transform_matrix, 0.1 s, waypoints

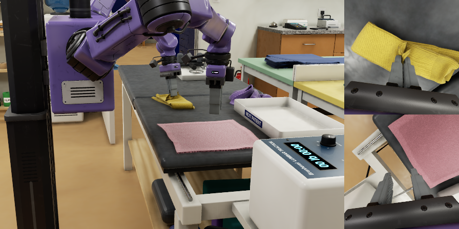R 403 -213 141, 0 0 -100, 42 91 0, 39. L 419 383 43, 8 -21 -97, -34 91 -23, 6. Base. Camera 38 -1263 439, 22 94 -28, 98 -22 1
right matrix: -0.907 0.420 0.001 0.403 0.420 0.907 0.003 -0.213 0.000 0.004 -1.000 0.141; gripper: 0.039
left matrix: -0.938 -0.337 0.085 0.419 -0.348 0.913 -0.214 0.383 -0.005 -0.231 -0.973 0.043; gripper: 0.006
base: 0.000 0.000 0.000

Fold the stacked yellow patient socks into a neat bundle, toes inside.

right matrix: -0.907 0.420 0.001 0.403 0.420 0.907 0.003 -0.213 0.001 0.003 -1.000 0.141
left matrix: -0.919 -0.381 0.100 0.419 -0.394 0.892 -0.222 0.392 -0.004 -0.243 -0.970 0.030; gripper: 0.009
base: 0.000 0.000 0.001
